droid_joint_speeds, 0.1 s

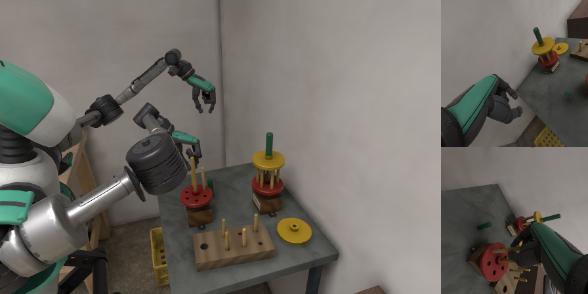R joints 119 -2 -96 90 -113 97 -104, 494 104 192, 5 -34 -94, 99 11 1, 0, tips 15 37 124, 16 58 125, 7 43 71, -10 41 63, -22 39 57. L joints 96 51 -49 82 80 -88 -2, 617 284 305, 0 0 -100, -89 46 0, 9, tips 15 -29 124, 16 -64 126, 7 -43 74, -10 -40 66, -21 -39 60. Torso joints 172. Base. Camera 296 -659 687, 32 81 -48, 92 -39 -4

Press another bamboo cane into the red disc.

[-0.02, 0.03, -0.03, 0.01, -0.02, -0.04, 0.00, 1.00, 0.000, 0.000, 0.000, 0.000, 0.000, 0.000, 0.000, 0.000, 0.000, 0.000, 0.000, 0.000, 0.000, 0.000, 0.000, 0.00, 0.00, 0.00, 0.00, 0.00, 0.00, 0.00, 0.90, 0.000, 0.000, 0.000, 0.000, 0.000, 0.000, 0.000, 0.000, 0.000, 0.000, 0.000, 0.000, 0.000, 0.000, 0.000, 0.000, 0.000, 0.000, 0.00]
